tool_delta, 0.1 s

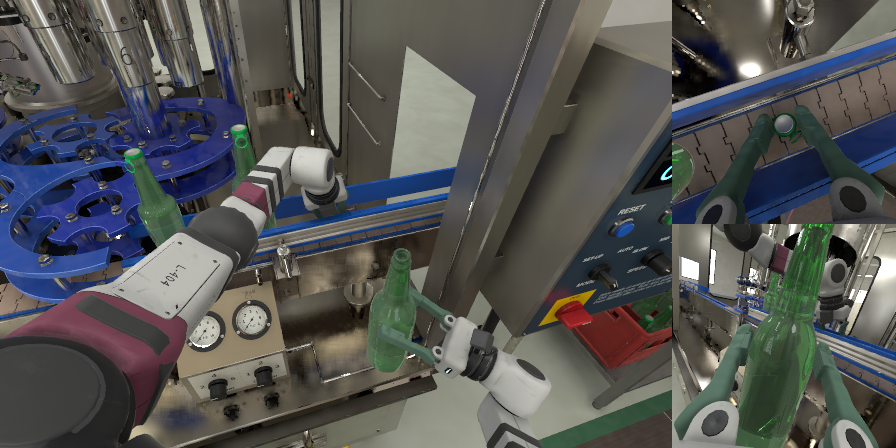R 102 507 327, -85 -19 49, 49 1 87, 74. L -10 543 617, 14 89 43, 96 -23 17, 28. Head 29 43. Camera 1591, 0 68 73, 100 0 0

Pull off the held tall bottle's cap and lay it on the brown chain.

R503498500500501500490 L491496514500500500496 E500500
